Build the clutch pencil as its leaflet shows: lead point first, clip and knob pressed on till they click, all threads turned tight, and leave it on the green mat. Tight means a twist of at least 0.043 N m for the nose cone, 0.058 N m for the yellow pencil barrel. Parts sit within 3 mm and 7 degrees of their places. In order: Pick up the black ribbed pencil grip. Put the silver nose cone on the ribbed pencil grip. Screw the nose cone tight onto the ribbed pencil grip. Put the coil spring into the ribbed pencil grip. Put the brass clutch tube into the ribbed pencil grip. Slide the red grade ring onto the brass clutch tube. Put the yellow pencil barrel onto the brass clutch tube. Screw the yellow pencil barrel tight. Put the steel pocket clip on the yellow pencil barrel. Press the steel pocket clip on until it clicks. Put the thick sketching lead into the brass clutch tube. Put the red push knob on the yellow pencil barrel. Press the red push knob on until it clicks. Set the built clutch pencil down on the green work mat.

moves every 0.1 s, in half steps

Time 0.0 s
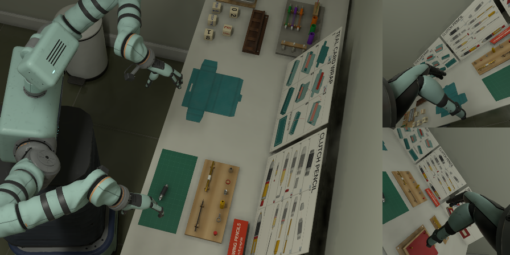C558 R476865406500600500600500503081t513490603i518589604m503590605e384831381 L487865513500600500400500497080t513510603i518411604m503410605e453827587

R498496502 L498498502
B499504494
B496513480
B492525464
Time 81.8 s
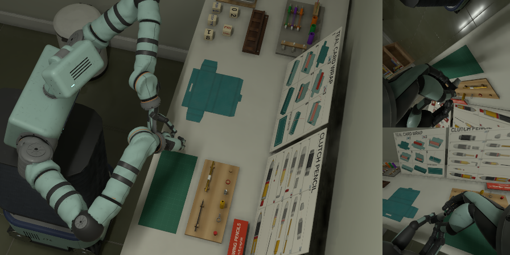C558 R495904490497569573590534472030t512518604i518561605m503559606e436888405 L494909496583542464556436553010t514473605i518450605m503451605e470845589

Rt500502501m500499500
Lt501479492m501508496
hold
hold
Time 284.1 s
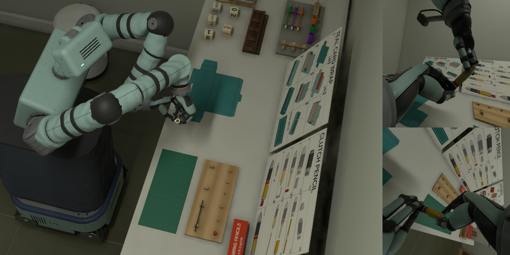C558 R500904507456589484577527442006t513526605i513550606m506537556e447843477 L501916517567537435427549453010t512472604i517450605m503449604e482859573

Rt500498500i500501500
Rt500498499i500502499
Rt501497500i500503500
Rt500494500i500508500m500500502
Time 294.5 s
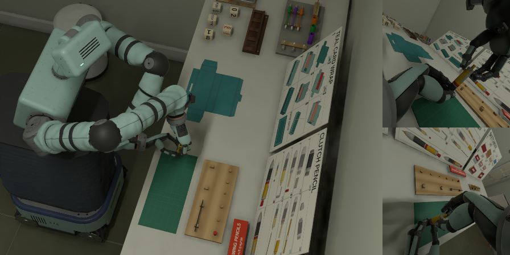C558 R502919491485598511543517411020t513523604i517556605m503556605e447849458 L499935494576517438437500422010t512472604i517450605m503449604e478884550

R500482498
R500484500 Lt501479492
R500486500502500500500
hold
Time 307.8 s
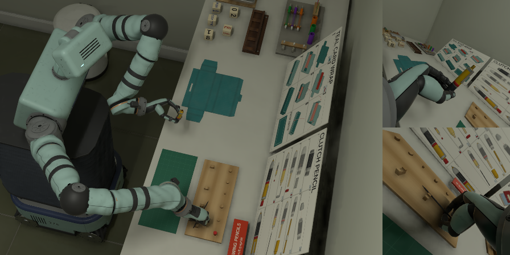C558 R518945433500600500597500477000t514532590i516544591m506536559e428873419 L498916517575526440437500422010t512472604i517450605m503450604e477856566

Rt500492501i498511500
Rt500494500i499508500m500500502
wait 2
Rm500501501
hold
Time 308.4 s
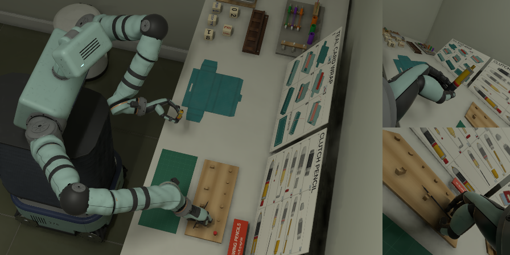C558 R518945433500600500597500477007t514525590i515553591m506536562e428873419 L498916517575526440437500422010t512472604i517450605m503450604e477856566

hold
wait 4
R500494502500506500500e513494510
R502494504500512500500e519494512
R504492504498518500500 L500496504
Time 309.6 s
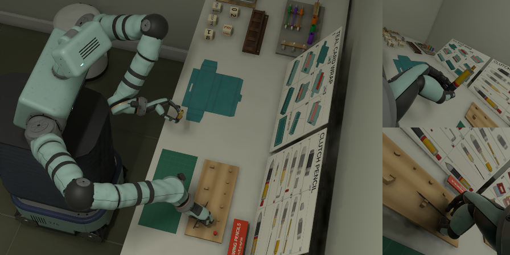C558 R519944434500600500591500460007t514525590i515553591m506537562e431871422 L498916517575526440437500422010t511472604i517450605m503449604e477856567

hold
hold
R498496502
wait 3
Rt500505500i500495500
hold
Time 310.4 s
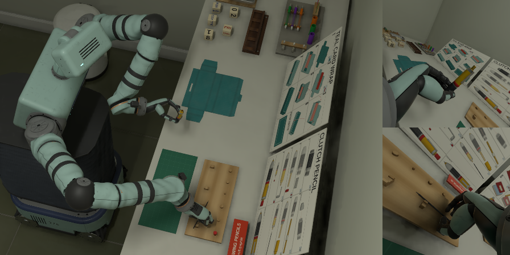C558 R519944434500600500591500459006t514526590i515553591m506537562e431871422 L498916517575526440437500422010t511472604i517450605m503449604e477856567

hold
Ri500495500
Rt500502500i500495500
hold
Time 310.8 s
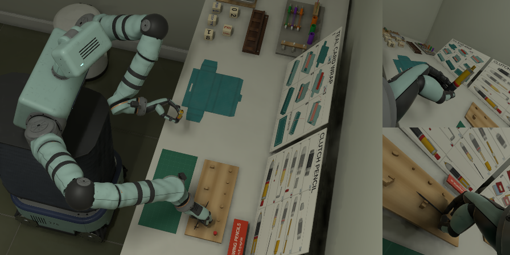C558 R519944434500600500591500459000t514530590i515547592m506537562e431871422 L498916517575526440437500422010t511472604i517450605m503449604e477856567

Rt500503500i500496499
Rt500499500i500499500
Rt500501499i500499499m500500499
Rm500500497
Rt500502499i500498499
Rm500500497
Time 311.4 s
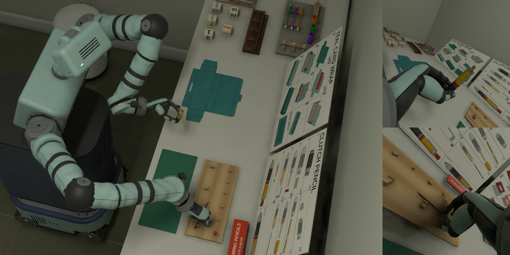C558 R519943434500600500591500459000t514531590i516544591m506537560e431871422 L498916517575526440437500422010t511472604i517450605m503449604e477856567

hold
R498494502m500500498
R498488502
R498480504
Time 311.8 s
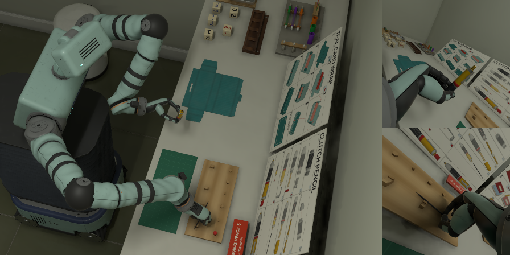C558 R519943434500600500591500459000t514532590i516543591m506537558e431870422 L498916517575526440437500422010t511472604i517450605m503449604e477856567

R498470504
R498468502
R498474502
R498482502 Lt504478491
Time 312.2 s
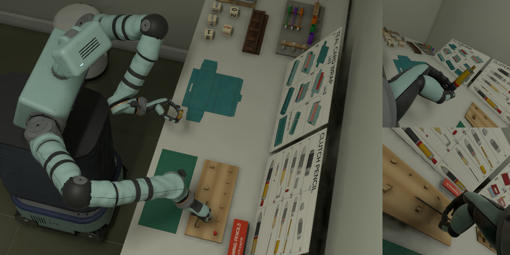C558 R519937434500600500591500459000t514532590i516543591m506537557e430868422 L498916517575526440437500422010t511472604i517450605m503449604e477856567

R498490502
hold
hold
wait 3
Rt501501500
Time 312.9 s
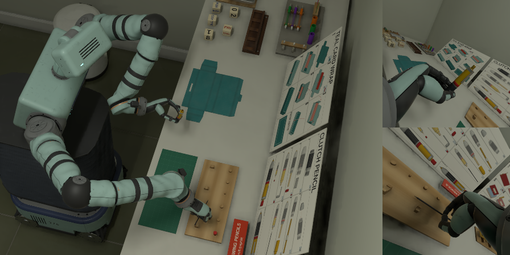C558 R519937434500600500591500459000t514532590i516543591m506537557e429868422 L498916517575526440437500422010t512472604i517450605m503450604e477856567

hold
hold
R500490502i500498499
R500482502
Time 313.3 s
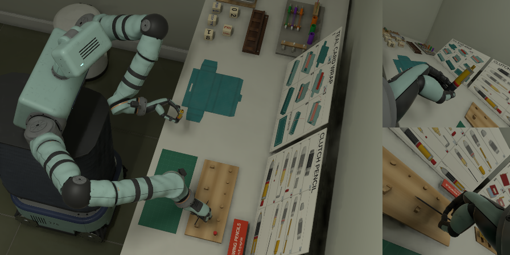C558 R519936434500600500591500459000t515532590i516543591m506537557e429868423 L498916517575526440437500422010t512472604i517450605m503450604e477856567

R498474504500502500500t500502499
R497464506502506500500
R496456520512524499500
R492454535522544499500
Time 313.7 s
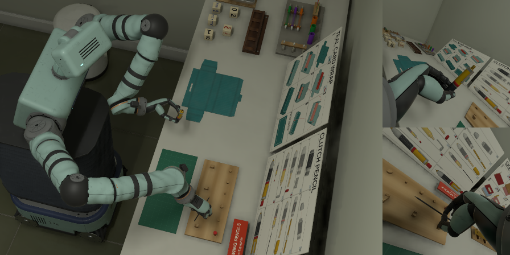C558 R519929436500600504587502451000t515532590i516543591m506537557e429865423 L498916517575526440437501422010t512472604i517450605m503450604e477856567

R491454545528556499500
R490454547532562500500
R490454549536566500500
R490454551536566502500
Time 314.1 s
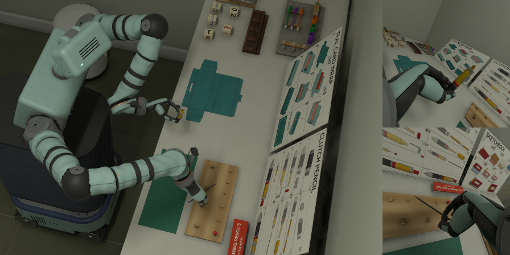C558 R517920446508596527556518419000t515532590i516543591m506537557e430861427 L498916517575526440437500422010t512472604i517450605m503450604e477856567

R490456551535562508500
R490456549539558513500e523482529
R490456551542556517500e525486529
R490454551544556521500
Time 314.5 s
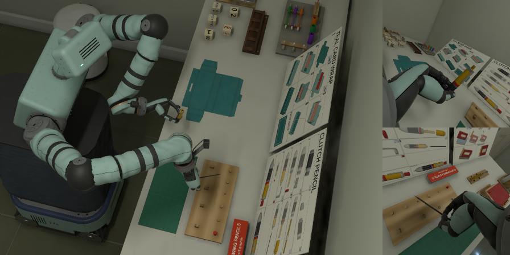C558 R515911458518586548513547413000t515532590i516543591m506537557e433857432 L498916517575526440437500422010t512472604i517450605m503450604e477856567

R490456549544554523500
R490456551544552523500
R490456551545550527500
R490458551549546532500
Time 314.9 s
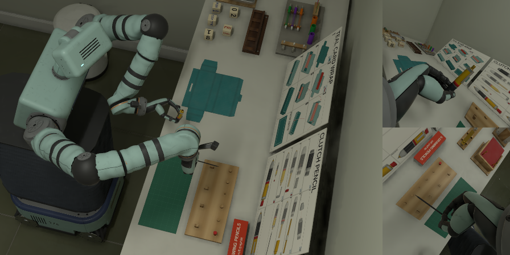C558 R514902468525572564474569432000t515532590i516543591m506537557e437857435 L498916517575526440437500422010t512472604i517450605m503450604e477856567

R490460549550540534500
R490460549552538536500
R490460551552536538500
R490458551552534538500
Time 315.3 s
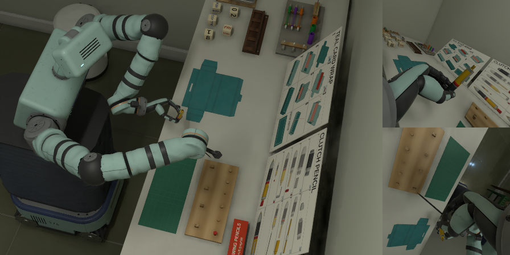C558 R512892481532550580435573480000t515532590i516543591m506537557e441860437 L498916517575526440437500422010t512472604i517450605m503450604e477856567

R490460549547530544500
R493462545544526552500
R493464545542522555500
R493466545541518559500e530526518 L498498502
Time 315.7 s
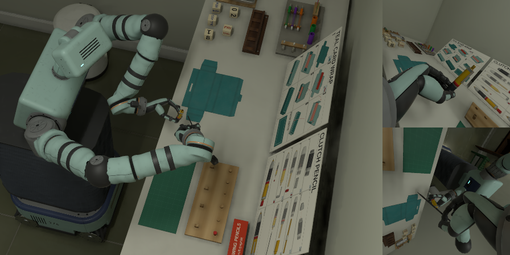C558 R511883491534535587411543517000t515532590i516543591m506537557e445865438 L498916517575526440437500422010t512472604i517450605m503450604e477856567

R493466545541514561500
R493466545539514559500
R490470549538514557500
R488476551532514550500
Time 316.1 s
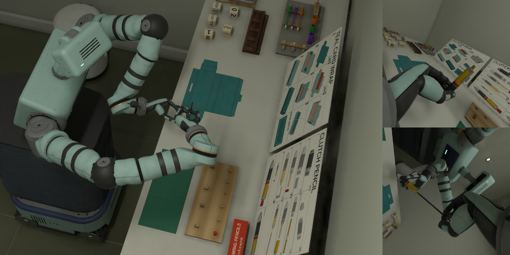C558 R509875501530523592406493533000t515532590i516543591m506537557e448870438 L498916517575526440437500422010t512472604i517450605m503450604e477856566

R486490549521508531500
R484506546511504511500e502502500
R486514533504502502500e500502500
R492512515
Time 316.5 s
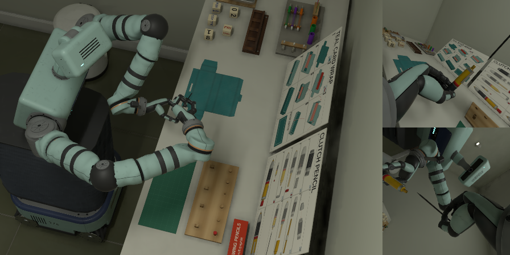C558 R507875510531519593410476535000t515532590i516543591m506537557e447871437 L498916517575526440437500422010t512472604i517450605m503450604e477856566

R496506504
R498502502
hold
R498498504
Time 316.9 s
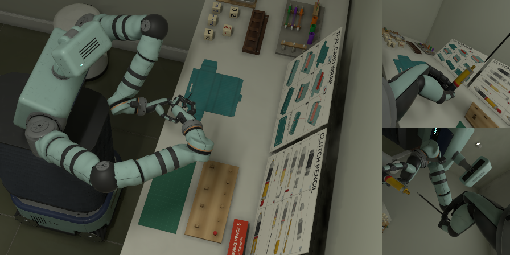C558 R507877510531519593409476535000t515532590i516543591m506537557e447871437 L498916517575526440437500422010t512472604i517450605m503450604e477856566

hold
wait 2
R498500504502502496500t499501500
R498502504505502495500
R500502504507502491500
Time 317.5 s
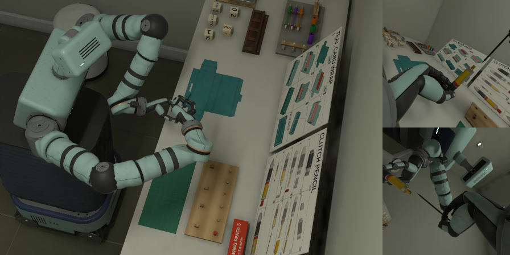C558 R507877510532516593409477535000t514532590i516543591m506537557e447872436 L498916517575526440437500422010t512472604i517450605m503450604e477856566

R500504504507504489500
R498506504505504493500
R498504504
R498500504502500498500
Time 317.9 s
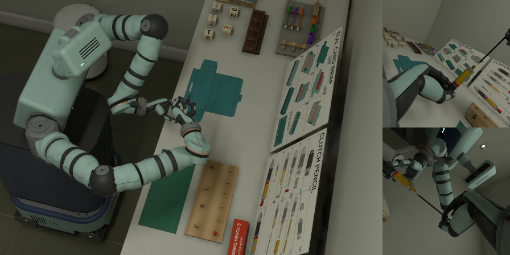C558 R507878511535511593409480537000t514532590i516543591m506537557e447874435 L498916517575526440437500422010t512472604i517450605m503450604e477856566

hold
hold
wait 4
R496498504500500502500
R496498504500498504500
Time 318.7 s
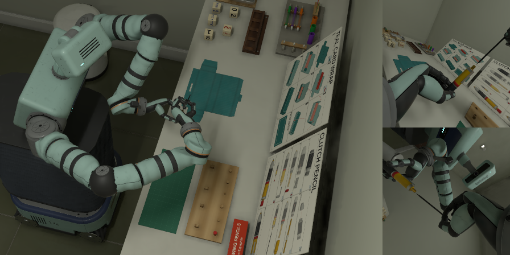C558 R507879511535510593409479536000t514532590i516543591m506537557e447874434 L498916517575526440437500422010t512472604i517450605m503450604e477856566

R498500504499498506500
R498500504502500504500
R498498504502500502500
hold
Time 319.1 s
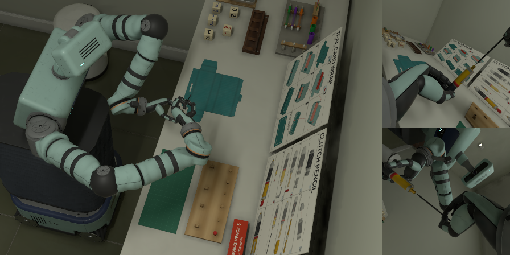C558 R507879511534511594409477535000t514532590i516543591m506537557e447875435 L498916517575526440437500422010t512472604i517450605m503450604e477856566

hold
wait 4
R498498502
R498502502
R496506504
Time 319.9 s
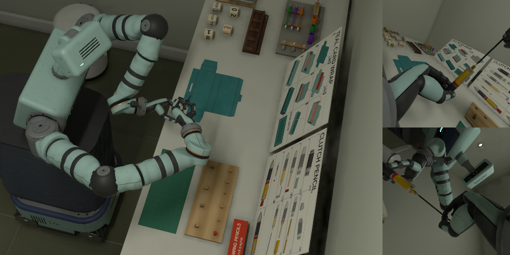C558 R507880511534511594409477535000t514532590i516543591m506537557e447875435 L498916517575526440437500422010t512472604i517450605m503450604e477856566

R495508505
R496508504
R496508504
R496506504
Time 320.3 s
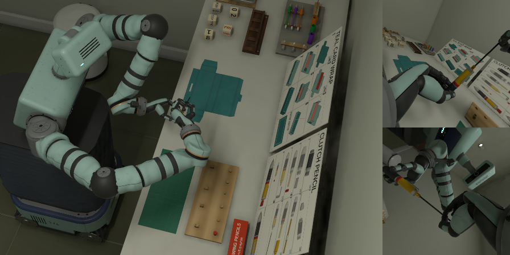C558 R506882511534511594409477535000t514532590i516543591m506537557e447876434 L498916517575526440437500422010t512472604i517450605m503450604e477856566

R495502505
hold
hold
R498498502
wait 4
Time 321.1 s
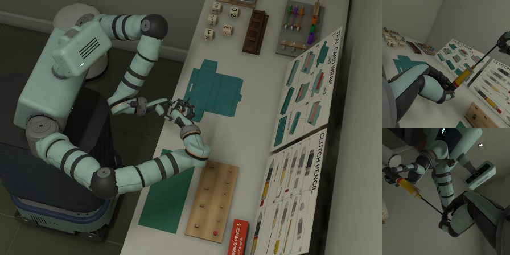C558 R506883512534511594409477535000t514532590i516543591m506537557e447876434 L498916517575526440437500422010t512472604i517450605m503450604e477856566

R496502504
R495508505
R493516505
R493522507
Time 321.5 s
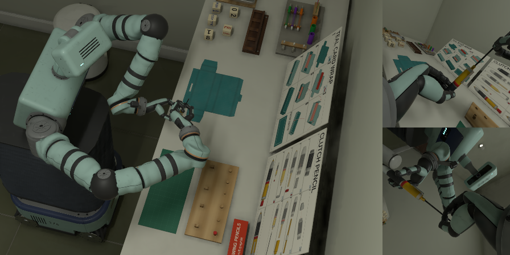C558 R505886512534511594409477535000t514532590i516543591m506537557e447877434 L498916517575526440437500422010t512472604i517450605m503450604e477856566

R491524507
R491526509
R491526507
R491524507
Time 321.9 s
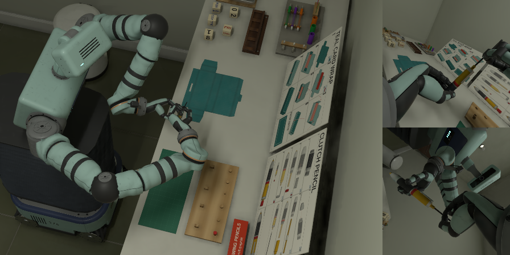C558 R504892513534510594409477535000t514532590i516543591m506537557e447880433 L498916517575526440437500422010t512472604i517450605m503450604e477856566

R493516507e504506502
R495510505e505502505
R496504504
hold
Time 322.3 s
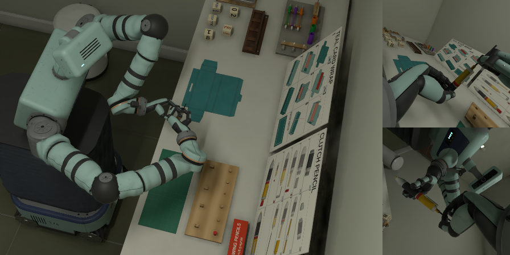C558 R503895514534511594409477535000t514532590i516543591m506537557e447881432 L498916517575526440437500422010t512472604i517450605m503450604e477856567

hold
hold
Rt501501500i501497498 Lt502478491
hold
hold
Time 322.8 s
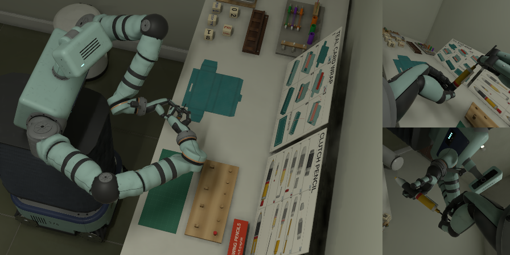C558 R503895514534511594409477535000t514532590i516543591m506537557e447881432 L498916517575526440437500422010t511472604i517450605m503449604e477856567

Rt500501500i500499500
Rt499500499i499501500
Rt499499499
Rt500496499i499506500m500500501
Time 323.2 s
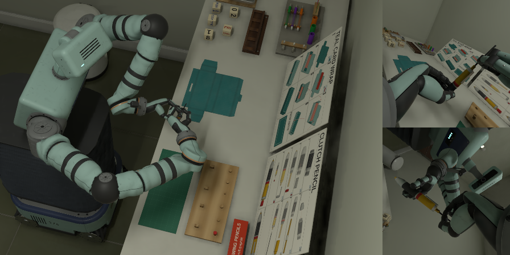C558 R503895514534511594409477535000t514531590i516543591m506537557e447881432 L498916517575526440437500422010t511472604i517450605m503449604e477856567

Rt500491500i499512500m500500502
Rt500490502i498513501
Rt500494501m500500502
Rm499500503
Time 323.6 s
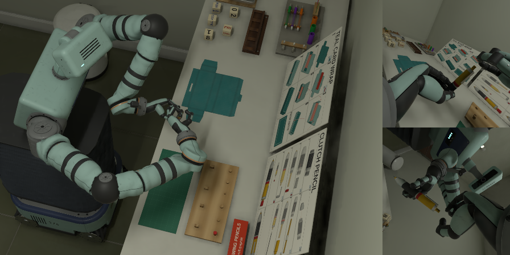C558 R503895514534511594409477535011t514522591i514556592m506537559e447881432 L498916517575526440437500422010t511472604i517450605m503449604e477856567

Ri500501500
hold
R498496500m500500501
R495496495
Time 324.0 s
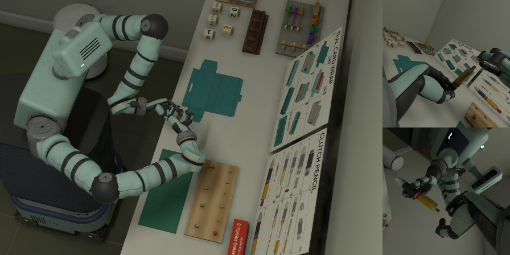C558 R503895514534511594409477535012t514522591i514557592m505536562e447881432 L498916517575526440437500422010t511472604i517450605m503449604e477856567

R492494485
R487494472
R484492466
R484492466
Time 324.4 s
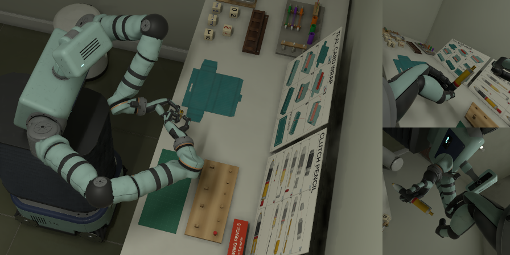C558 R501894507534511593409477535012t514522591i514557592m505536562e444881429 L498916517575526440437500422010t511472604i517450605m503449604e477856567

R487494472
R490494481
R493496491
hold
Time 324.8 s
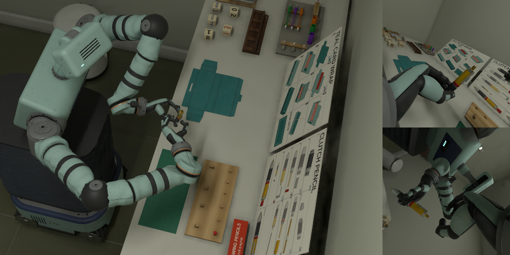C558 R499894503534511594409477535012t514522591i514557592m505536562e441881426 L498916517575526440437500422010t511472604i517450605m503449604e477856567

hold
Lt504478491i500514495
hold
Rt500499501i500501502m500500501
Rt501495507i499508508m500501510
